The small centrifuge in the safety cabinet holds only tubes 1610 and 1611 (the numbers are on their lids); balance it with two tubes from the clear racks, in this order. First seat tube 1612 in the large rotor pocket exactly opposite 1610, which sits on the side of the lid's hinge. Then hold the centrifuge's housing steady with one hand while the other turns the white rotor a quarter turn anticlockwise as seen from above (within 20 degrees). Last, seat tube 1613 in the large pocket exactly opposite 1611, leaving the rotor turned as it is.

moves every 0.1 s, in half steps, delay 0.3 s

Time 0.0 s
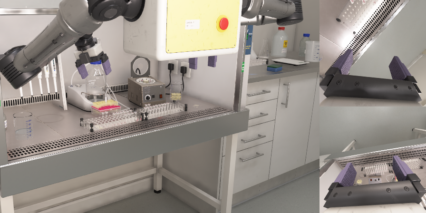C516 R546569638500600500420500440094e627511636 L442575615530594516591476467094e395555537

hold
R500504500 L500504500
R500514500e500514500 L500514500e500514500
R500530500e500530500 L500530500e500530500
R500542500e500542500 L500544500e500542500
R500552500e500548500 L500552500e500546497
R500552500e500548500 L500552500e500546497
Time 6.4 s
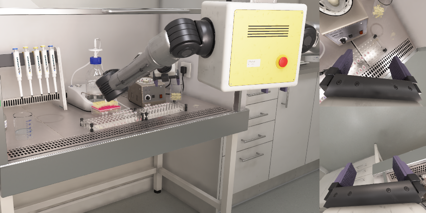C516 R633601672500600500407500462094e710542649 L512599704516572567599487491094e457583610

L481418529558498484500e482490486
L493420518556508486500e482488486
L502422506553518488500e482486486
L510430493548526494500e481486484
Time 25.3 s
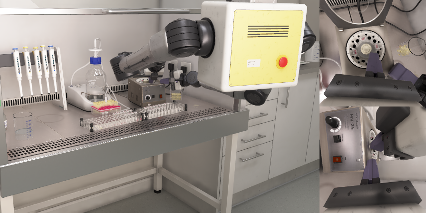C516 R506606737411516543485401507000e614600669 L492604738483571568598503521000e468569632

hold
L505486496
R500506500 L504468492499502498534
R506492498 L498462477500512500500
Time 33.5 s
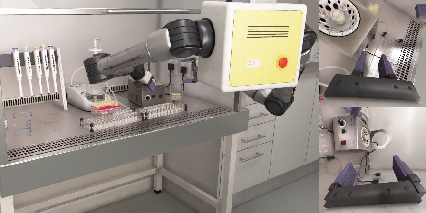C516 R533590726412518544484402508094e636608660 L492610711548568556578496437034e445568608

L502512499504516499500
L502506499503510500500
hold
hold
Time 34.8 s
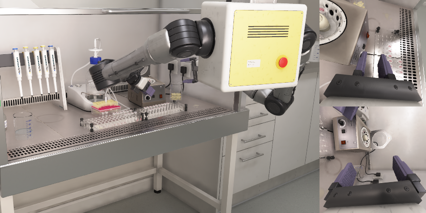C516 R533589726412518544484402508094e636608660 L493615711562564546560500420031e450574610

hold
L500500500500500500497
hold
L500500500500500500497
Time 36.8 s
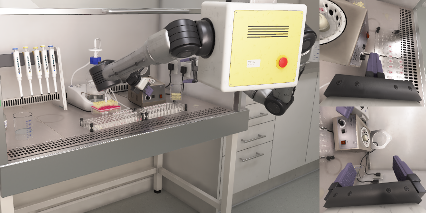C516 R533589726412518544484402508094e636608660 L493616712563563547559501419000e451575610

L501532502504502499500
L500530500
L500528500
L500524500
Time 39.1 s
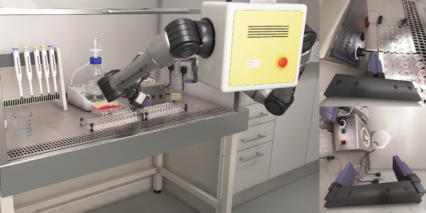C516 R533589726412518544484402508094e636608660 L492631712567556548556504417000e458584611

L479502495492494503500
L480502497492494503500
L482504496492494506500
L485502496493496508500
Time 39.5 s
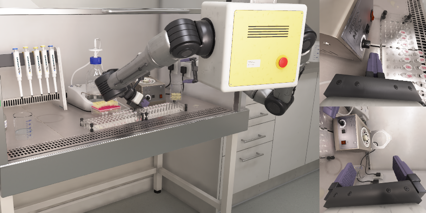C516 R533590726412518544484402508094e636608660 L488631711564560548559502419000e456583609

L488500497494496505500
hold
hold
hold
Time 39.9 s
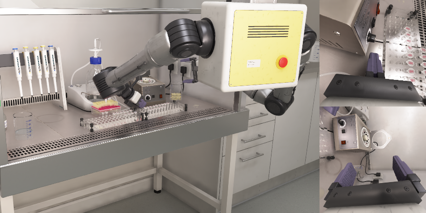C516 R533590726412518544484402508094e636608660 L484632710560565547562500422000e454581609

L504490502
L510482503500504500500
L518484504503508498500
L529492506505512496500
L535500504504514495500
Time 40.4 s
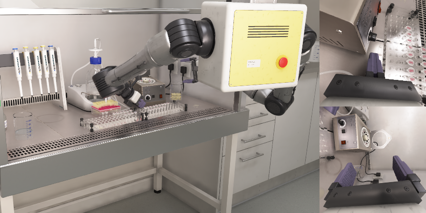C516 R533590726412518544484402508094e636608660 L484631710559566547563499422000e453580609

L535502504504514495500
L521508502503510498500
L508512501
L502512499
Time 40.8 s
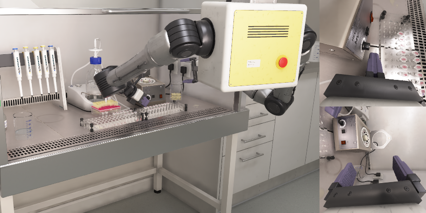C516 R533590726412518544484402508094e636608660 L489629711564563544556500417000e455581611

hold
hold
hold
L500502500
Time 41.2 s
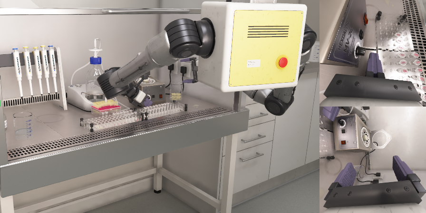C516 R533589726412518544484402508094e636608660 L492631711567562542553501415000e458582612

L500504500
L500506500
hold
hold
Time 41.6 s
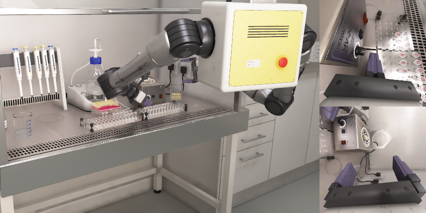C516 R533589726412518544484402508094e636608660 L492631711567562542553501415000e458582612

L500508497
hold
hold
hold
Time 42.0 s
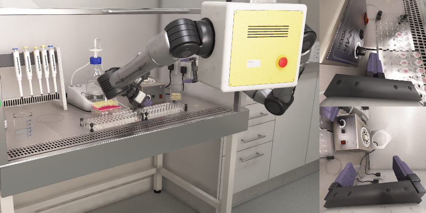C516 R533589726412518544484402508094e636608660 L492631711567562542553501415000e458582613

hold
L500506497497500500500
L498506494
L495508494496500501500
L490510493497498502500
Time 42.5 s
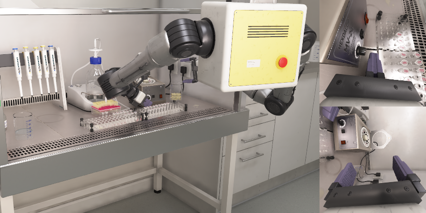C516 R533589726412518544484402508094e636608660 L492632711567562542553501415000e458582613

L486510491497498502500
L484510489496498505500
L484510489
L488508494498498504500
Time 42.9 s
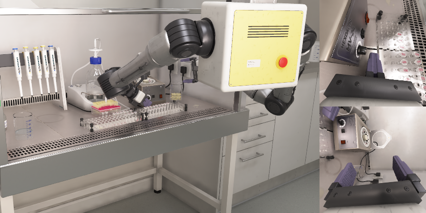C516 R533589726412518544484402508094e636608660 L491631711566562542553500415000e458582613

L488504497497498502500
L483506498498498504500
L482506496498498504500
L482506496498498504500
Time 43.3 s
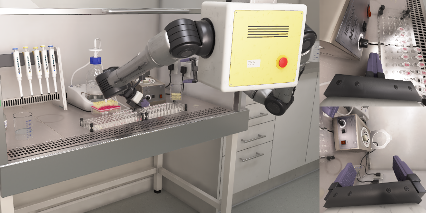C516 R533590726412518544484402508094e636608660 L488632710565564541554500416000e456581611

L484508495
L488506497498498504500
L493500500
L496498501498500501500
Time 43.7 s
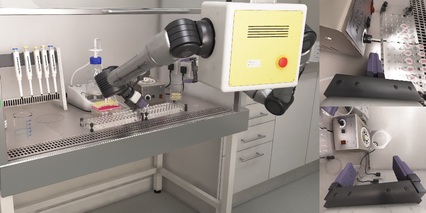C516 R533589726412518544484402508094e636608660 L485633709563566541555499417000e455581611

hold
hold
hold
L503490500502498499516
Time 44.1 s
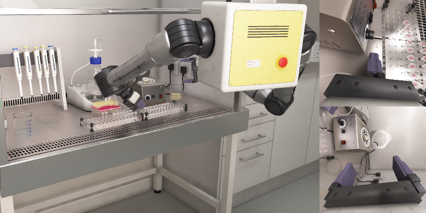C516 R533589726412518544484402508094e636608660 L484633709562567541556499417000e455580611

L507482502503496498500
L510482503503496498500
L515486504503496498500
L518492504503496498500
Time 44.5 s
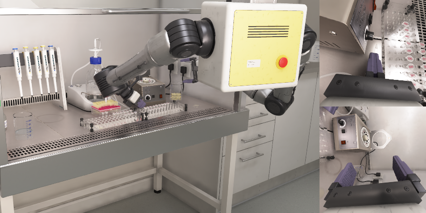C516 R533589726412518544484402508094e636608660 L484632709562567542556500417000e455580611

L518496504502496496500
L511498502
hold
L500500500
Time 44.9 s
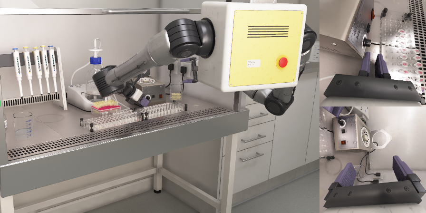C516 R533589726412518544484402508094e636608660 L487629710562565545559500419016e454580609

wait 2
L503502500
L504506502
L505508504500500503500
L508510504
L508508504
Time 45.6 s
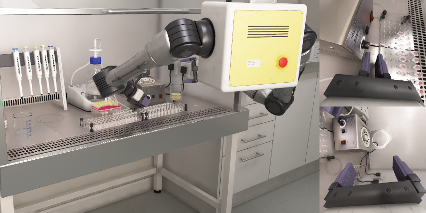C516 R533589726412518544484402508094e636608660 L488629710562564546559500419016e454580609

L508508504
L508510504
L508510504
L510510503
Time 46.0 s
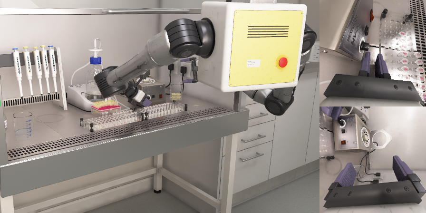C516 R533589726412518544484402508094e636608660 L490631711561565545559501419016e455581611

L511510504
L511510504
L511508504
hold
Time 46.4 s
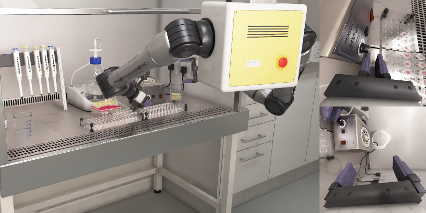C516 R533589726412518544484402508094e636608660 L491632712561565545559501419016e457582612

hold
L503502498500500500497
hold
hold
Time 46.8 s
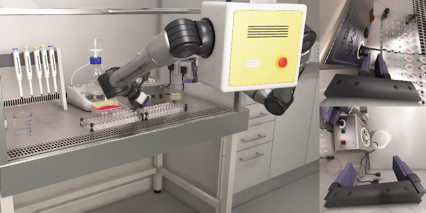C516 R533589726412518544484402508094e636608660 L492634713561565545559500419016e458582613

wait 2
L502502499500500500497
hold
L500502500500500500497
hold
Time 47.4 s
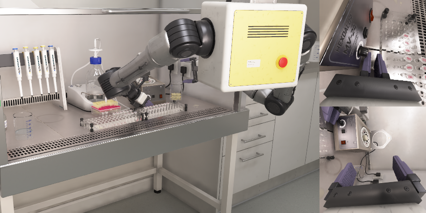C516 R533589726412518544484402508094e636608660 L492634713561565545559500419013e458582613

hold
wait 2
L495498496
L487494492500502500500
L481494491500508500500
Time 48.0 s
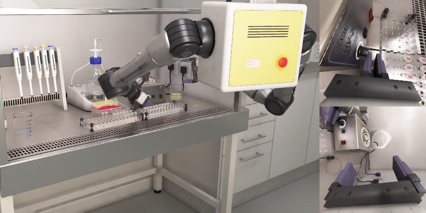C516 R533589726412518544484402508094e636608660 L492634713561565545559500419010e458582613

L482494493500514500500
L485498494498518501500
L487500492498520501500
L488504494500514500500
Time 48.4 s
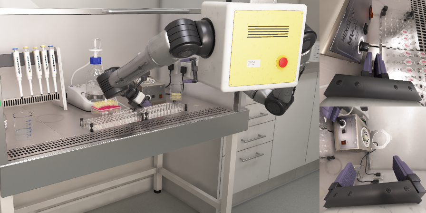C516 R533590725412518544484402508094e636608660 L490633711563565543556500417010e457582612

L490506497500508500508
L496506498
hold
hold
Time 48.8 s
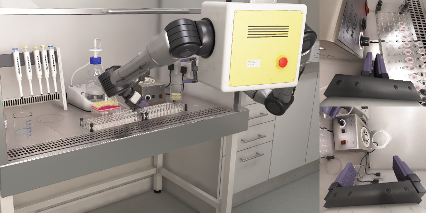C516 R533589726412518544484402508094e636608660 L487633710567565535546500411010e458581615

hold
hold
L499498498500500500512
L495480496500500503500
L490460493498500507500
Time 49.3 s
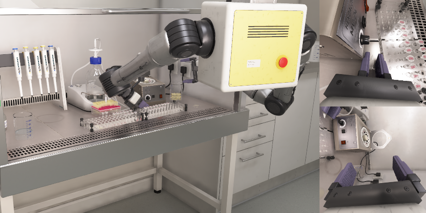C516 R533589726412518544484402508094e636608660 L487634709567565534545500411018e459581615

L480452490492500516500
L475460483485500526500
L477470482483500530500
L482478486484500532500
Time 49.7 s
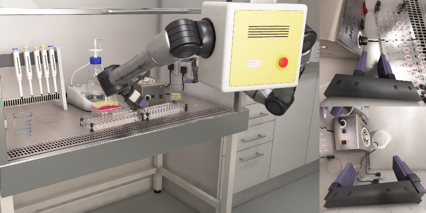C516 R533590725412518544484402508094e636608660 L486630708566567534545500411030e456579614

L486486491484500532500
L488488494484500532500
L492494496482500533500
L493496498482500533500
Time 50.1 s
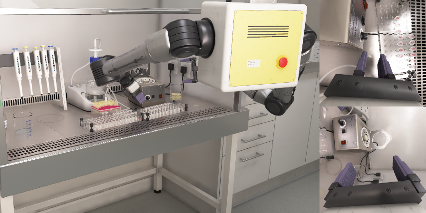C516 R533590726412518544484402508094e636608660 L481623705550582526546500411030e450569614

L494496499484500532500
L494496499484500532500
L494496499484500532500
L494496499485500531500
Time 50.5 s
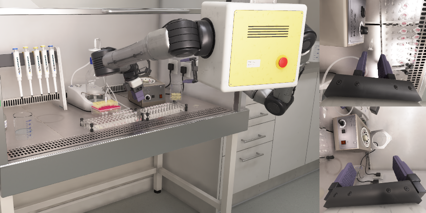C516 R533589726412518544484402508094e636608660 L479622704529594515546500411030e451562619

L497496500489500523500
L497498500494500515500
L498500501496500508500
hold
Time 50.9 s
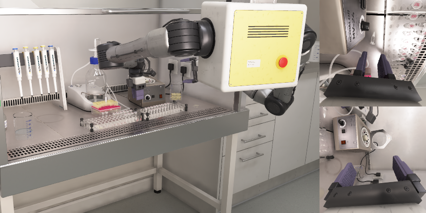C516 R533589726412518544484402508094e636608660 L478621704507600504546500411030e454557625

hold
hold
L502500499499476498500
L500500500499446498500
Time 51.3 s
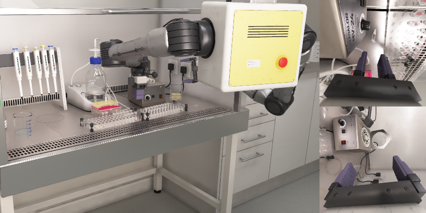C516 R533589726412518544484402508094e636608660 L478621704500600500546500411030e456556627

L500500500500420500500
L500500500500406500500
L500500500500398500500
L500500500500394500500
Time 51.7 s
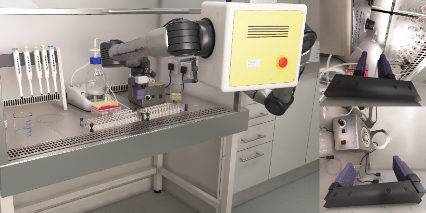C516 R533589726412518544484402508094e636608660 L478621704500600500561499421030e456557627

L500500500500394500500
L500500500500394500500
L500500500500394500500
L500500500500394500500
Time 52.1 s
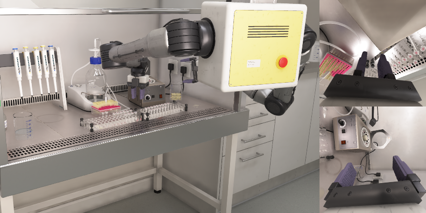C516 R533589726412518544484402508094e636608660 L478621704500600500598500481030e456558627

L500500500498396501500
L500500500498396501500
L500500500500394500500
L500500500500394500500
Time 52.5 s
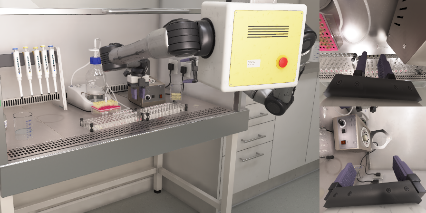C516 R533589726412518544484402508094e636608660 L478620704501600500584499555030e456560626

L500500500500394500500
L500500500500398500500
L502500499500412500500e500502500
L502500499500430500500
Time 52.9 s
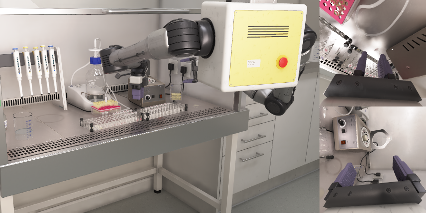C516 R533589726412518544484402508094e636608660 L478621704500600500532500595030e457562626

L500500500500460500500
hold
hold
hold
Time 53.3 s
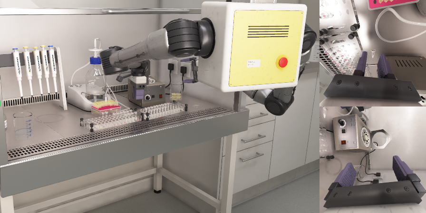C516 R533589726412518544484402508094e636608660 L478620704500600500460500592030e457563626

L500518503500498500497
L500536507500496500500
L502548506
L501546504500498500500
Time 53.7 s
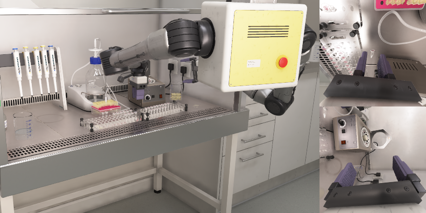C516 R533589726412518544484402508094e636608660 L478621704500600500454500589030e457563625

L500540503
L500532500
L500518500
hold
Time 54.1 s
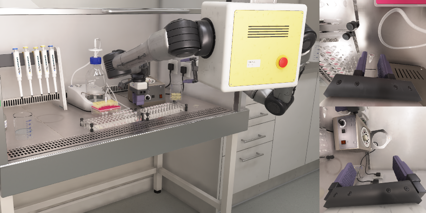C516 R533589726412518544484402508094e636608660 L478629705500600500452500588030e461567627

hold
hold
L500502500502500499500
L500508500504498495500
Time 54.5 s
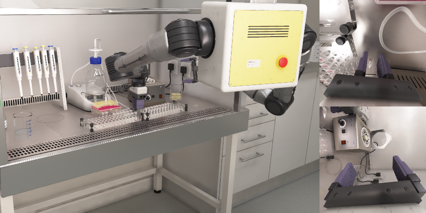C516 R533590726412518544484402508094e636608660 L478634705500600500452500588027e462569627

L502512499504498492500
L502512499502498493500
L500510500504500495500
L500510500
L499508498
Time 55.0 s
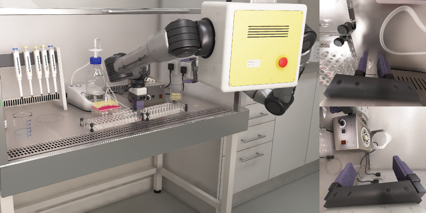C516 R533590726412518544484402508094e636608660 L478635705504600502452500588027e462570626

L500508500
L500508500
L500500500
hold
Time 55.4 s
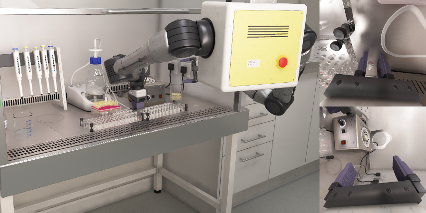C516 R533589726412518544484402508094e636608660 L478637705506600504452500587027e462571625

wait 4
L500500500500500500497
hold
hold
hold
L500500500500500500497
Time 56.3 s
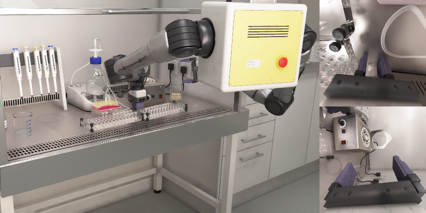C516 R533589726412518544484402508094e636608660 L478637705506600503452500587027e462571625

hold
L500500500499500498497
hold
L500500500500500500497
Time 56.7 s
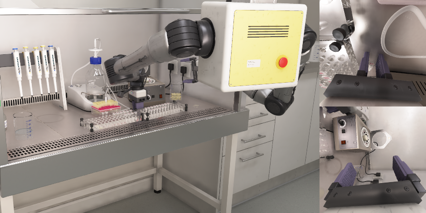C516 R533589726412518544484402508094e636608660 L478637705506600503452500587021e462571625

hold
hold
hold
R509502488 L499480498500502503500
R518502477 L499456498501506504500
